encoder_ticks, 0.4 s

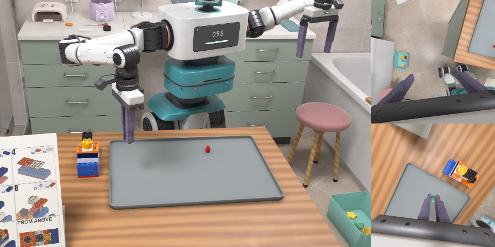R joints 95 80 -81 96 -87 103 107, 410 -475 140, 0 1 -100, -100 0 0, 14. L joints 138 58 -104 107 -58 109 -129, 364 288 296, 0 0 -100, 0 -100 0, 128. Torso joints 343. Base. Camera 1511 -936 838, -75 45 -48, 49 87 5
3133,2955,1121,3142,1058,3223,3268,14,3618,2712,867,3262,1391,3286,578,128,343,0,0,2048

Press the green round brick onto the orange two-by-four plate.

3140,3070,1154,3108,1034,3270,3150,0,3618,2712,867,3262,1391,3286,578,128,343,0,0,2048
